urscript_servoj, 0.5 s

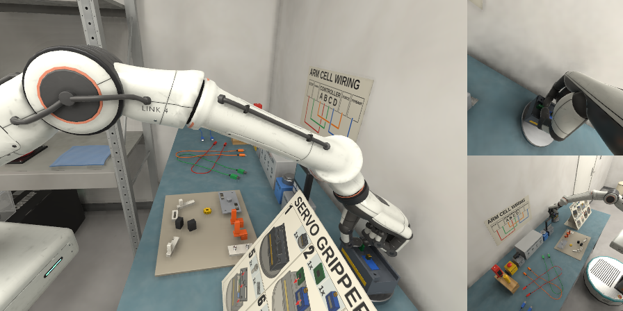R joints -17 57 57 -21 33 11, 874 253 74, 3 1 -100, 99 13 3, 0, tips 24 55 153, 26 78 156, 9 64 89, -15 60 80, -31 59 73. Torso joints 573. Base. Camera 581 -190 518, -7 90 -44, 100 9 4
servoj([-0.3046, 0.9917, 0.9981, -0.3748, 0.5753, 0.1950])
rq_move(255)
set_thumb([0.024, 0.055, 0.153])
set_index([0.026, 0.078, 0.156])
set_middle([0.009, 0.064, 0.089])
set_ring([-0.015, 0.060, 0.080])
set_little([-0.031, 0.059, 0.073])
set_torso([0.573])
set_base([0.000, 0.000, 0.0000])

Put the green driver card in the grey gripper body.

servoj([-0.3047, 0.9924, 1.0006, -0.3754, 0.5703, 0.1981])
rq_move(210)
set_thumb([0.024, 0.034, 0.154])
set_index([0.023, 0.099, 0.156])
set_middle([0.009, 0.062, 0.098])
set_ring([-0.015, 0.057, 0.089])
set_little([-0.030, 0.056, 0.081])
